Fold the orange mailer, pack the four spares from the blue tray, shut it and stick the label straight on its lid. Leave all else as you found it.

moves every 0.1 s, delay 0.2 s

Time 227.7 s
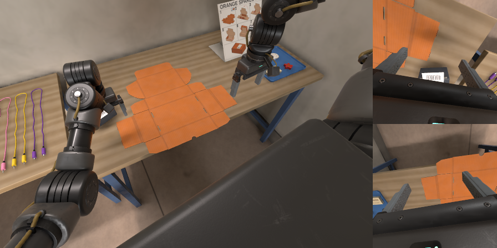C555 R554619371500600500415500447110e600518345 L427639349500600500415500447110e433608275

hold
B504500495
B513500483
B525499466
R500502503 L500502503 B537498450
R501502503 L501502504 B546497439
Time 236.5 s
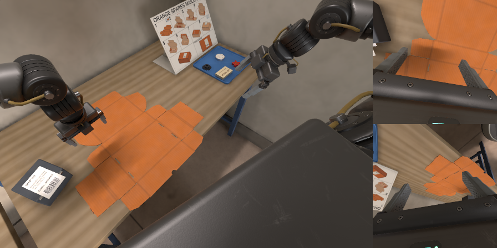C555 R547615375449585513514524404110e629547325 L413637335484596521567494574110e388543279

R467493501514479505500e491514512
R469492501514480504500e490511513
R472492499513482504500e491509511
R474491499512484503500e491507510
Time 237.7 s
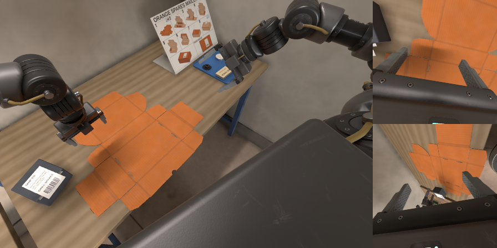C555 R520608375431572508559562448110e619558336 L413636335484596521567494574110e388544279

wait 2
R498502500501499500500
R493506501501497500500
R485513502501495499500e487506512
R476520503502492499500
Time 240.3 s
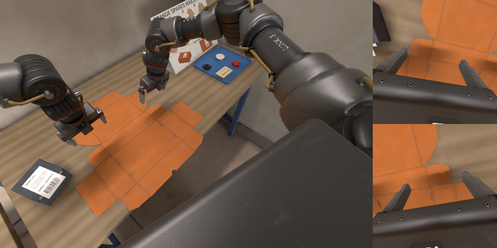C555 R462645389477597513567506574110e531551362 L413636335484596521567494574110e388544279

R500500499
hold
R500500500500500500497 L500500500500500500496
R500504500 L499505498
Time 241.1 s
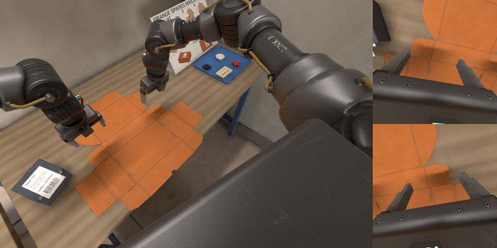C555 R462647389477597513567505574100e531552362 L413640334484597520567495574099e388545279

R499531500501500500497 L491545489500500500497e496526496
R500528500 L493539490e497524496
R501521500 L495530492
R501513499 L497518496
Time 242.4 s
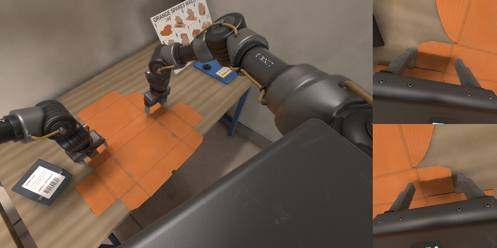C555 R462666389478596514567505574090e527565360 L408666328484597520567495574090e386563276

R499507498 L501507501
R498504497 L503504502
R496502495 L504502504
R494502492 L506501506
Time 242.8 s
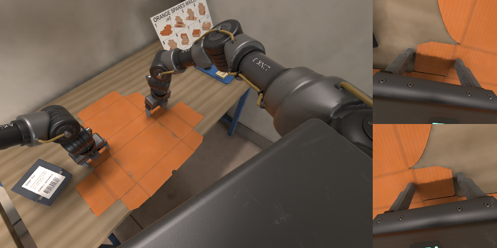C555 R462670389478596514567505574090e526569359 L408670328484597520567495574090e387567276

R493502492 L507501508
R494501494 L506500507
R494499494 L505499507
R494496494498500502500 L506496506
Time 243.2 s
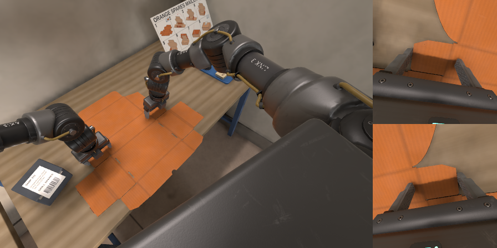C555 R461671387478596515567503574091e524569359 L409671330483597519567497575091e389567278

R493491494 L506490506
R493485493497500503500 L507483507504500498500
R491477490495499505500 L509476509506500495500
R488472487492499507500 L512472511508501492500
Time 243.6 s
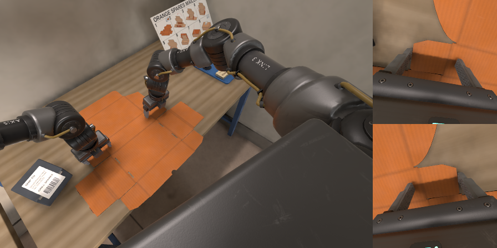C555 R461668387479596515568503574092e525568359 L410668330483597519567497575092e390566278

R484471484490499509500 L515470515510501491500
R481474481489499510500 L518472519511500490500
R479478477489499510500 L521477522511500490500
R477484476488499510500 L523483524510500490500e494495496
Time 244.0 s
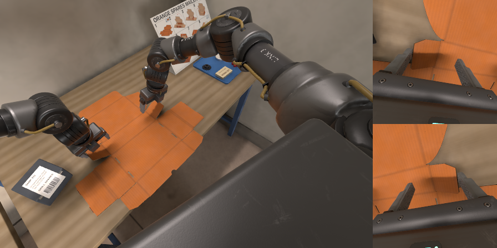C555 R458657384472596508567514573092e529562362 L412657334489596528566486574092e384560276

R476491475488499510500 L524489526510500489500
R477499476489499509477 L523497525510500490477
R480510479492500507500e498512498 L520510521507500492500
R485521484495500504460 L515520517504500495461
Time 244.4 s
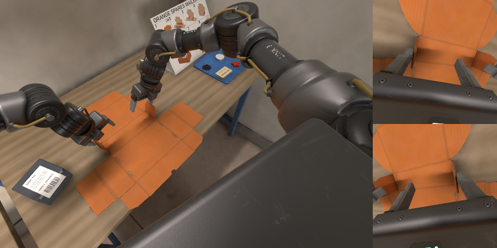C555 R449648375461592496564530571090e531560363 L420648343500592540564470571090e382556276

R489529489497500502462 L511526512
R491528492498500502460 L508525510501500499467
R496525495499500501470 L505525504
R499524497 L502524501
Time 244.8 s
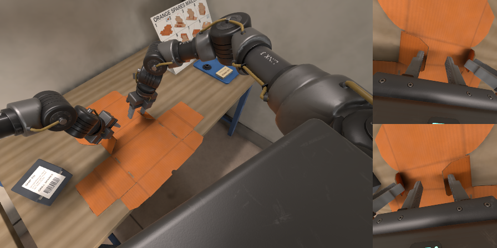C555 R444656368457590491563537569047e529565360 L426656348504590544562463569039e386563276

R499519498 L501520501
R499515498 L501515501
hold
L500502500
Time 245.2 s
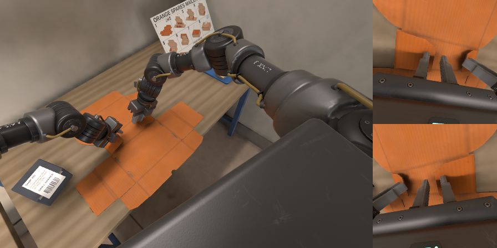C555 R443665367457590491563537569024e526572359 L427665349505590544562463569023e389571277

R500499500
R500497501500500500504 L499497500500500500504
R502487503 L497487497
R506475507500500500516 L494475494500500500516
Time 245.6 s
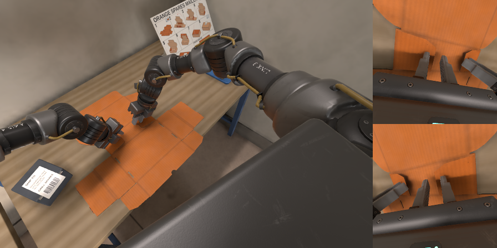C555 R443666367457590491562537569024e526573358 L427666349505590544562463569023e390572277

R511467511 L489467488e481474492
R516465515501500500513 L486465483499500500514e478470489
R522465520503500498500 L482465475497500502500
R530470522504500496510 L482470467495500504510
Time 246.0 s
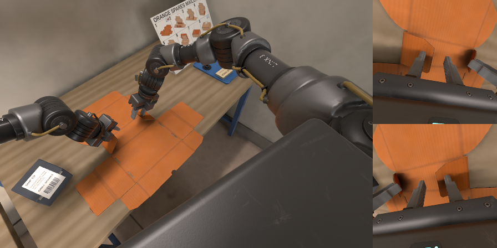C555 R446656370457590491562537569047e529568360 L424656346504590544562463569046e385566275

R543484519506500494500 L487484456494500506500
R554500512507500493509 L493500446492500506509
R557511508507500493500 L498511443492500507500
R554515507507500494507e534496501 L499515445492500507507e498501499
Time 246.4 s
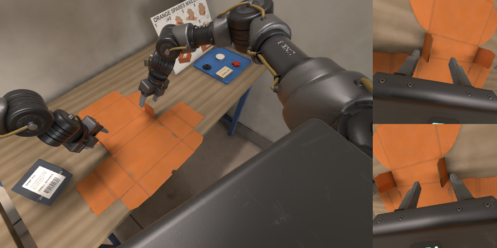C555 R461646379462593497565528571070e540558363 L418646331499592538564471571070e377554270

R550520507506500494500 L499521448493500506500e501506500
R546523506506500494507 L498524452493500505507e503510501
R543526505505500494500 L498526456494500505500
R540526505505500495504 L499526459494500505504
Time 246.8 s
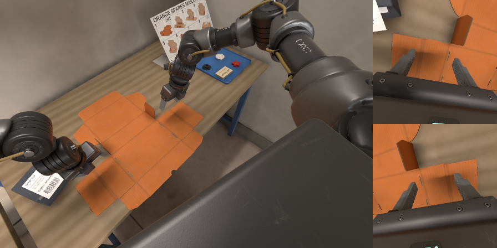C555 R482653381470595506566516573085e554556364 L417653309491595529566484573085e374555268

R534523504504500496500 L500523465495500504500
R526517504504500497500 L500517474496500503500
R514509502 L499509486
hold
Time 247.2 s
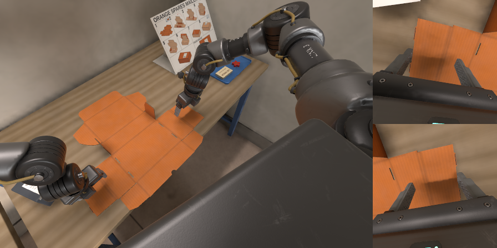C555 R497663383476596513567507574090e563560363 L417663294485596522567493574090e376562268

hold
hold
R500501500 L500501501
R500508500 L499508501
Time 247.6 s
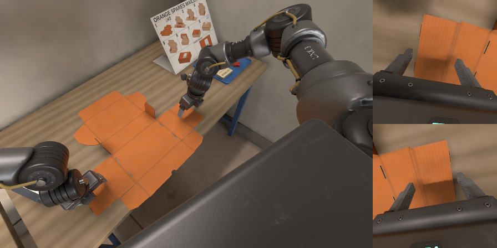C555 R500664384477596514567505574090e565561363 L417664291484596521567495574090e377564268

R501515500 L498515502500501500500
R500516500 L498516501
R500512500 L499513501
R498507499 L501508501
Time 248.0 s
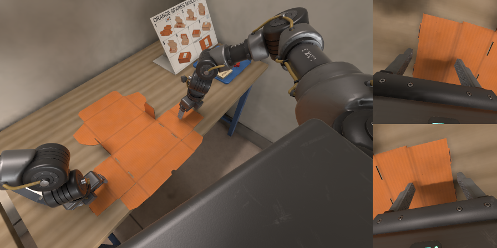C555 R500668384477596514567505574090e564563363 L416668292484596521567495574090e376566268

R498504497 L503504502
R496503495 L505502504
R494503492 L507502507
R493502491 L509501508
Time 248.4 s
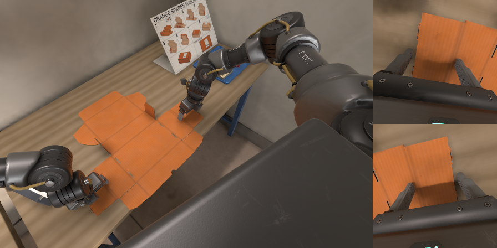C555 R499671384478596515567504574091e563566363 L416671292483596521568496573090e377569268

R492502492 L509501509
R493500493498500501500 L507499508
R493498492 L508497508
R492492492 L507492508
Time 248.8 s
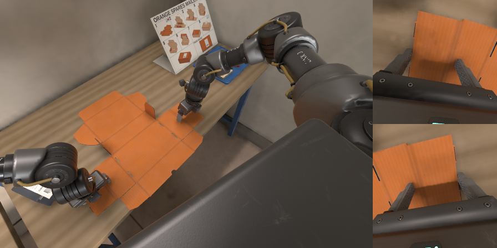C555 R498671382479596516568503573092e562566363 L417671294483597520568497574092e379569270

R491486492497499503500 L508485508503500497500
R489478490494499506507 L510476510506500495500e493483498
R487473486491499508500 L513471512509500492507e488480493
R484471482489499510500 L516469516511500490500
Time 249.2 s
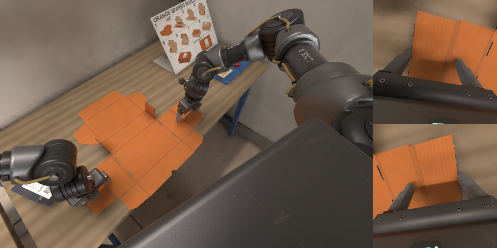C555 R498667382479597516568503573093e562564363 L418667294483597519568497574093e379567270

R481473479489499511500 L519471520512500489500
R478478476488499511500e510494499 L522476523512499489500
R477483475487499511500e507496499 L524480525512499488500
R477490475487499511500 L525488526511500488500
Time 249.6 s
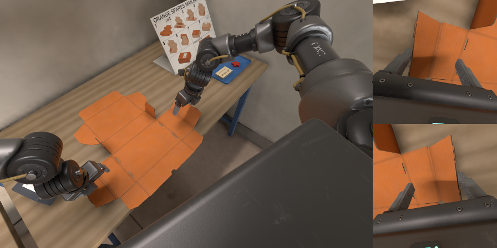C555 R494654378470595507567516572092e567558364 L421655299491595530567484573092e375559269

R478497476488499510500 L524495526510500489500
R477505475491499507500 L524504525507500491500
R479513477 L522512523504500494500
R482521481497500502500 L518520520
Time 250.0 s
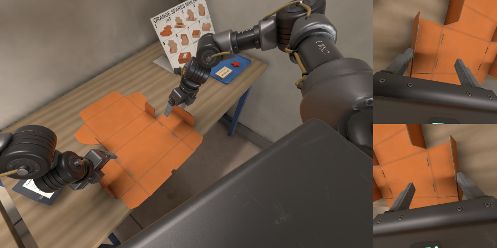C555 R485648369459591494564533569089e568557364 L430648308502591541564467569089e373558268

R485524485 L514523517
R489521489 L510521512
R493521491 L509521507
R496519494 L505519503e504515500
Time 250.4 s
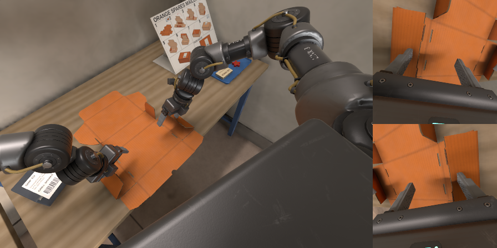C555 R479656360457590491563536568090e564563362 L437656315505590543563464569090e378565269

R498515497 L502515502e504510500
R499510499 L501510502
R499506500 L501506501501500500500
hold
